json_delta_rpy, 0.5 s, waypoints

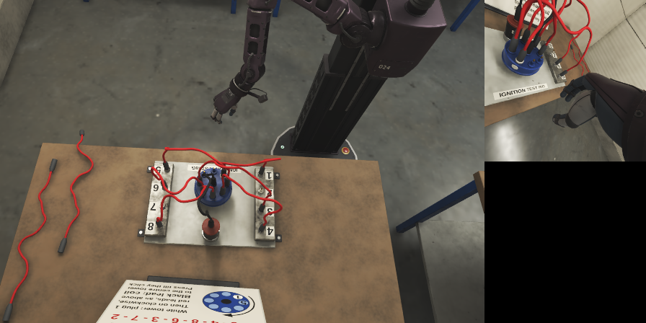R 257 -538 1041, -7 0 -100, 57 -82 -4, 34, tips 12 16 105, 20 63 106, 5 62 105, -8 33 55, -18 33 50. Base. Camera 928 -552 2069, -44 7 -90, -2 100 8

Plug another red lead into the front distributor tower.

{"arm": {"position": {"x": 0.0, "y": -0.6, "z": -0.3}, "thumb": {"thumb_x": 0.1, "thumb_y": 0.1, "thumb_z": 0.0}, "index": {"index_x": 0.3, "index_y": 0.3, "index_z": -0.1}, "little": {"little_x": 0.0, "little_y": 0.1, "little_z": -0.6}}, "base": {"forward": -0.2, "left": -125.9, "turn_left": -0.1}}
